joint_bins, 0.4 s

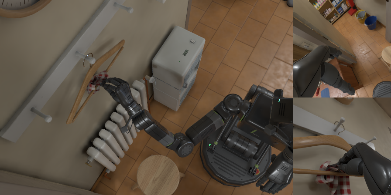R joints 91 19 35 80 74 30 -127, 374 -731 1361, 0 -100 -9, -38 -9 92, 0, tips 12 46 124, 21 50 125, 3 50 126, -12 47 121, -28 49 109. L joints 169 -9 -103 29 126 -115 41, 360 -27 1393, -9 0 -100, -100 0 9, 96, tips 15 12 123, 21 -106 124, 4 -106 125, -13 -107 122, -28 -104 102. Torso joints 192. Camera 661 -285 2447, -28 -22 -93, -52 85 -5

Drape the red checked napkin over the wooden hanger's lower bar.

140 130 133 117 131 122 110 1 128 128 128 128 128 128 128 128 128 128 128 128 128 128 128 128 128 128 128 128 128 128 255 128 128 128 128 128 128 128 128 128 128 128 128 128 128 128 128
